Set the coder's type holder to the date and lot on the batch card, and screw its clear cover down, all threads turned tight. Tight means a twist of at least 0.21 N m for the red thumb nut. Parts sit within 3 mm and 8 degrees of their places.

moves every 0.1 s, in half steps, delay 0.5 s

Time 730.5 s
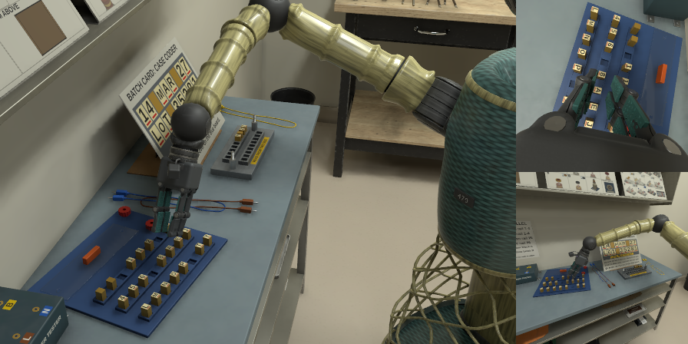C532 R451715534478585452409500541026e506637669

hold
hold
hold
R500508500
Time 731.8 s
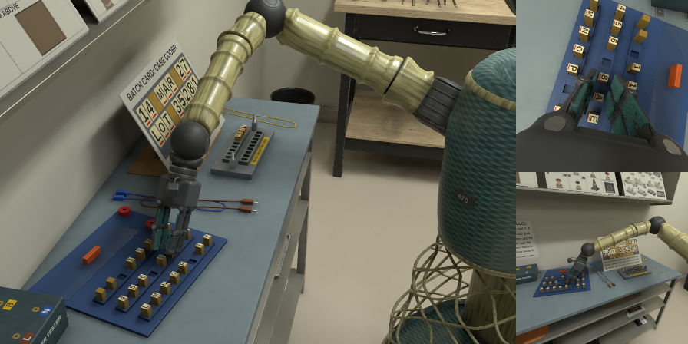C532 R450723533478585451409500542026e505639667

hold
hold
R500498500
R500490500500500500493
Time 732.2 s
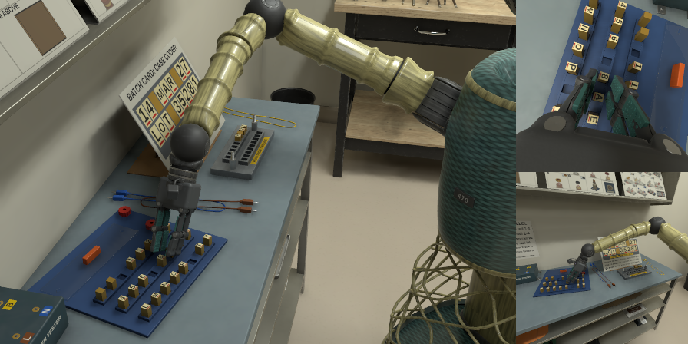C532 R450724533478585451409500542023e505640667

R502480500
R502462502
R504448508
R508444528
R514448550
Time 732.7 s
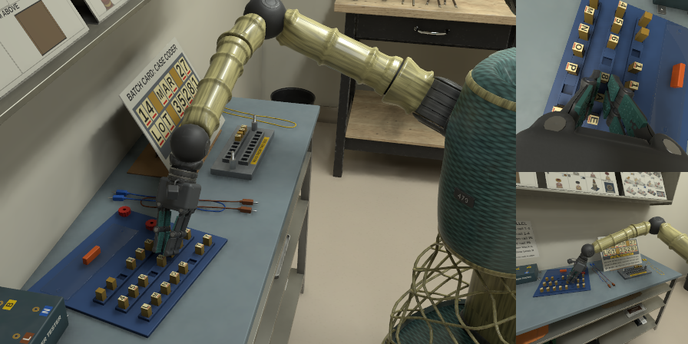C532 R450724533478585451409500542015e505640667

R522464574500498500500
R526482592500496500500
R530492600502494500500
R530494602502494498500
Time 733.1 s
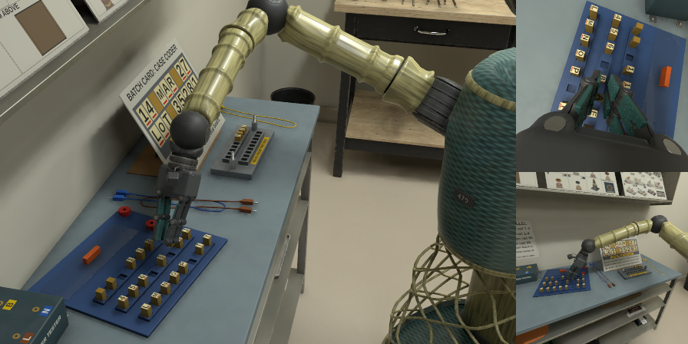C532 R451714536478584451409500542015e507637672

R529496604502494498500
R529496602502494500500
R529496602502494500500
R529496602502494498500
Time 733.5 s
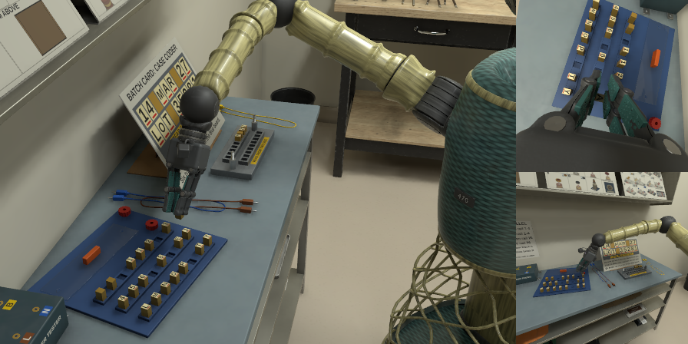C532 R456709555478584451408499539015e515640692

R529496604500494498500
R529496604
R529496604502494500500
R529496602
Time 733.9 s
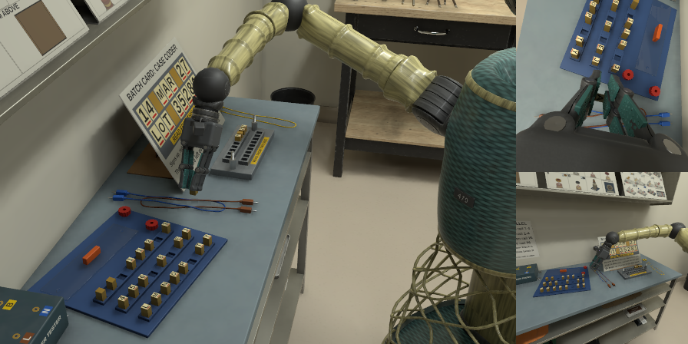C532 R463708577480584450407499536015e525652714

R529496602502494498500
R529496604502494498500
R529494602502494498500
R529496602502494498500
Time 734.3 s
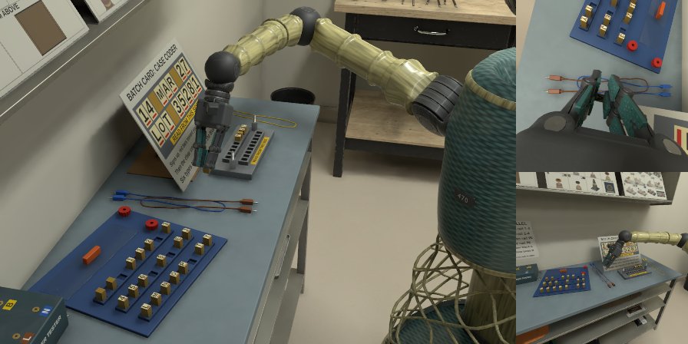C532 R469707600482584449405499532015e538673733

R529500602
R529506600502496500500e558586514
R526516590
R524528576502498498500
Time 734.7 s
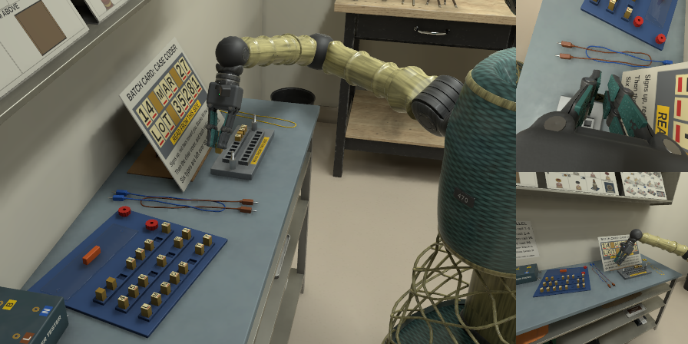C532 R476706623484584448404500528015e552698743

R516538550
R508544528
R504536510
R504524502
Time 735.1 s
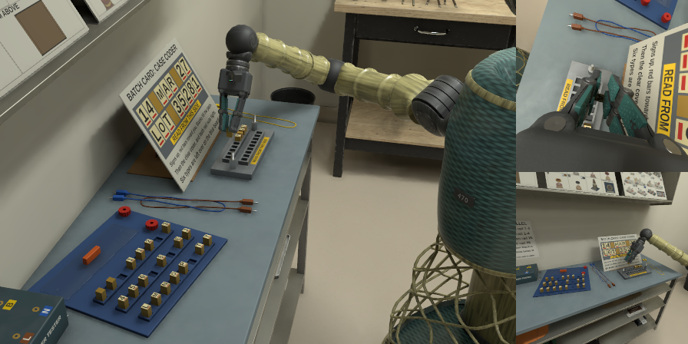C532 R482707645486584447403499525015e565719746

R502508498
hold
hold
hold
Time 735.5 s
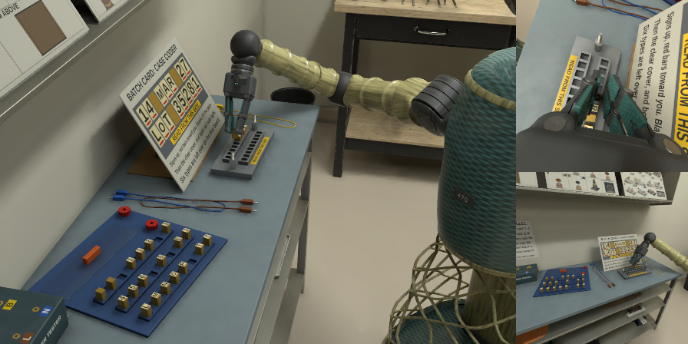C532 R484716652487584448403500525015e572728747

hold
hold
hold
hold
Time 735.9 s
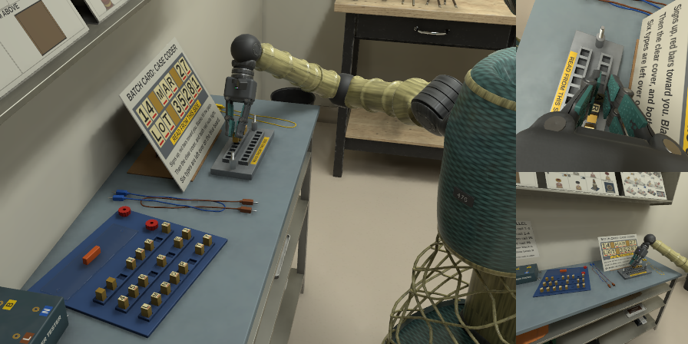C532 R484717652487584448403500525015e573728747

R502500498
R502502498
R502504498502500500500
R502506498
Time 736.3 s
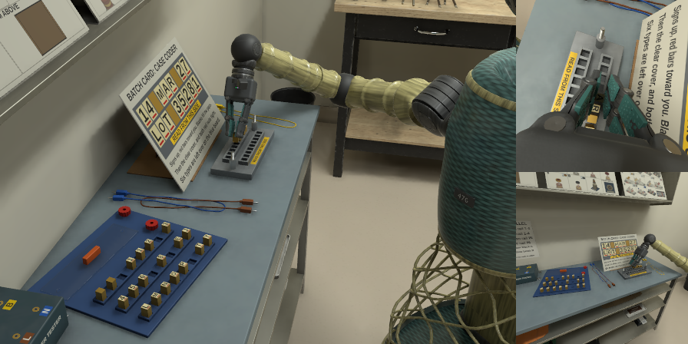C532 R484717652487584448403500525015e573728747

R500508498
R500510498
R500512500
R500512500
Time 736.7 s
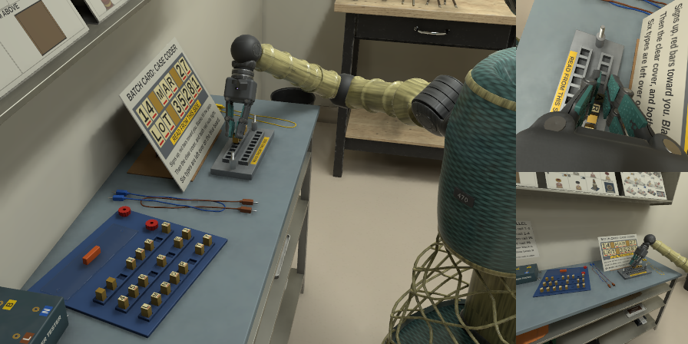C532 R484718652487585448403500525015e573729747

R500510500500500502500
hold
hold
R500500500
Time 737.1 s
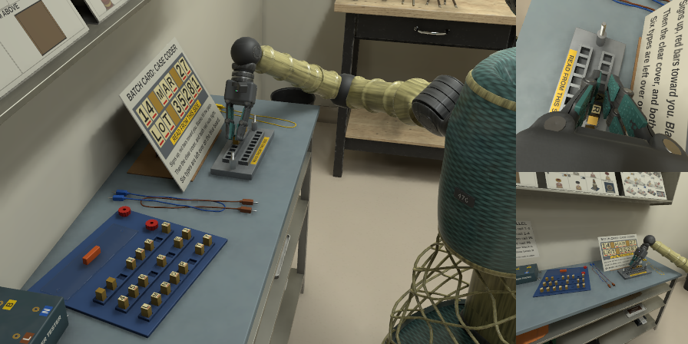C532 R484720652487585449403500525015e574729747

hold
hold
hold
hold
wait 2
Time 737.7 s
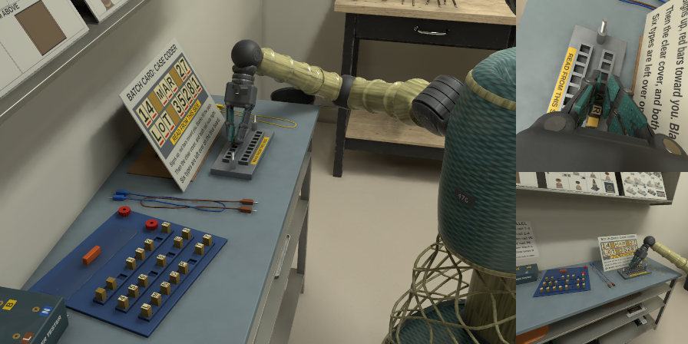C532 R484721652486585449403500525015e575730747

hold
R500500500500500500510
R500500500500500500508
hold
R502500498
hold
R500494498
R500484498
R500464494
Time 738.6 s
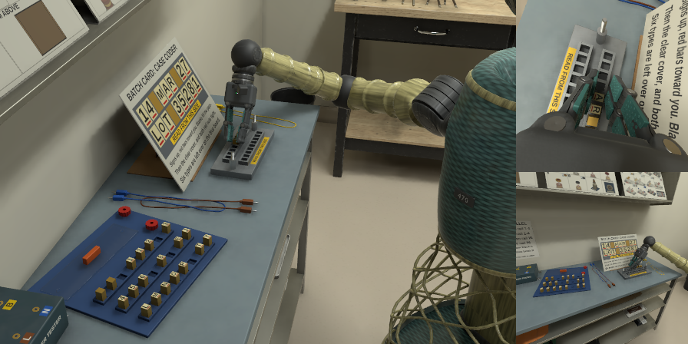C532 R484721652487585448403500525023e575730747

R498448486500500500503
R494450466
R488464444
R484480422
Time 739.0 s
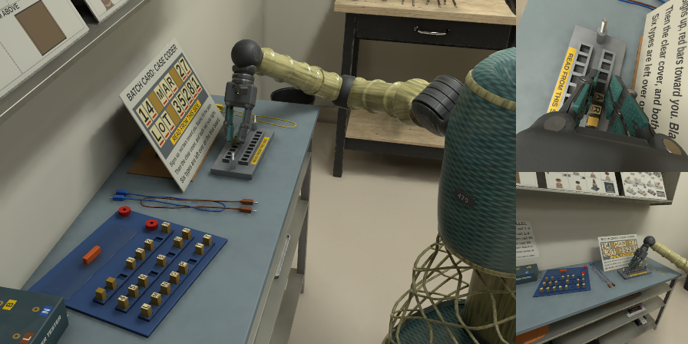C532 R484720652486585448403500525023e574729747

R480494406500502500500
R479500398
R479502396500504502500
R479502398
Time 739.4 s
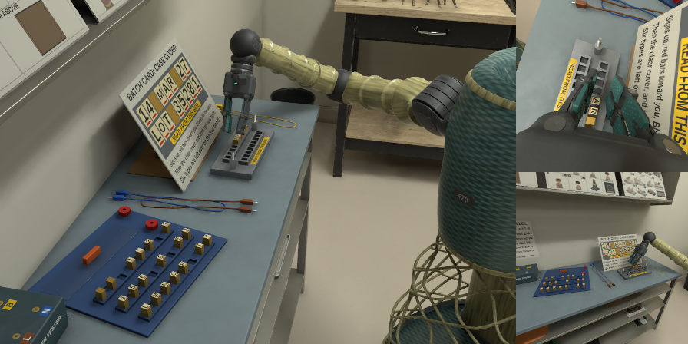C532 R483711647487585448403500525026e566720747

R479500398498504502500
R477500396498506500500
R478500398
R479500396498504502500
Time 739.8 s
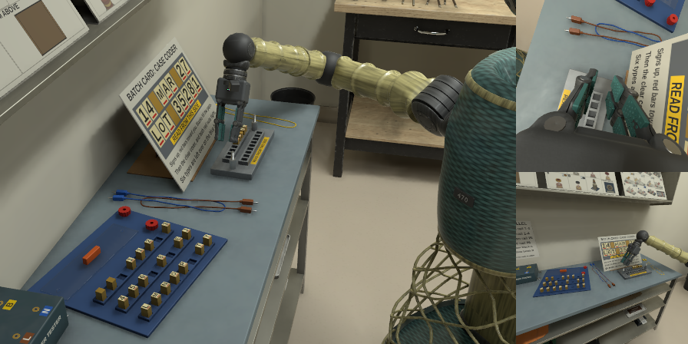C532 R478710627486585449403500526026e553700744

R477500396498504502500
R476500398498504502500
R479500396498504502500
R479502396498504500500
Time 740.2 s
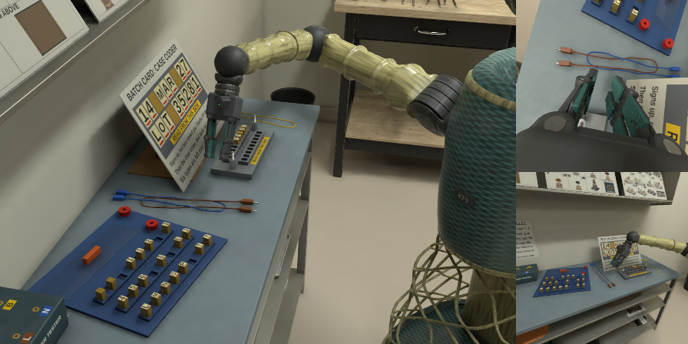C532 R473710604485585450404500529026e539675734

R477500396498504500500
R477500396498504502500
R479500398498504502500
R479500396498504502500
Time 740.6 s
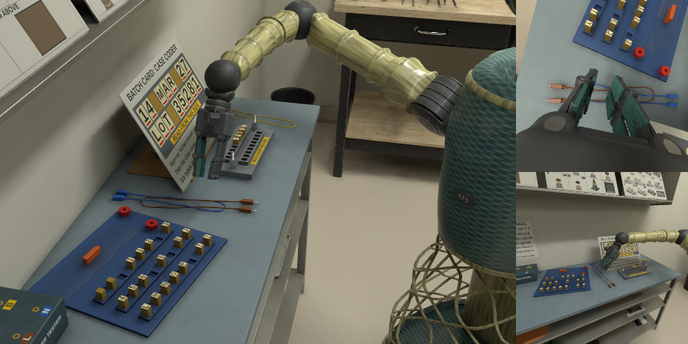C532 R468710582483585450405500532026e527654717

R479500396498506502500
R479500396
R477500398498504500500
R477502398498504500500
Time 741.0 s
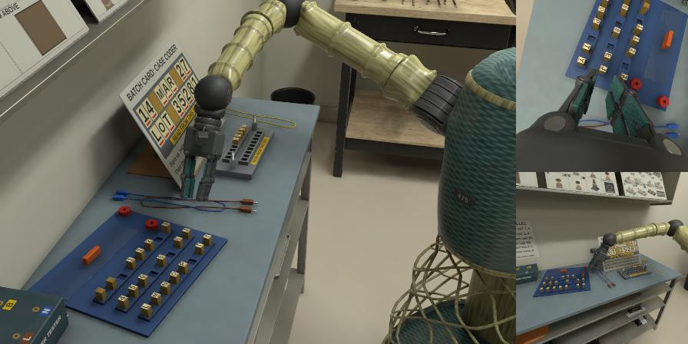C532 R463710559482585451406500535026e516640694

R479502398500504502500
R479502398500504502500
R477500396498504502500
R476508402
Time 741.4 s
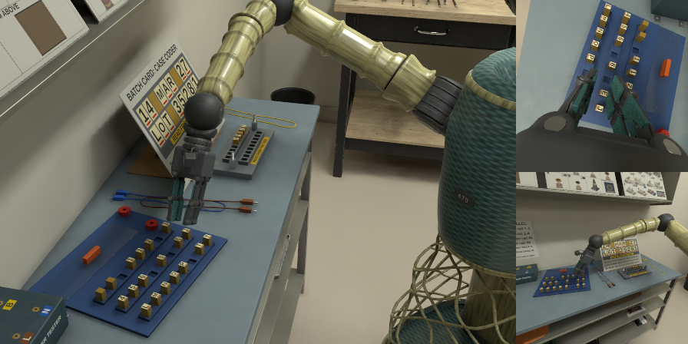C532 R458710537480585451407500538026e509633671

R480514410
R484522428
R488528450
R492526472
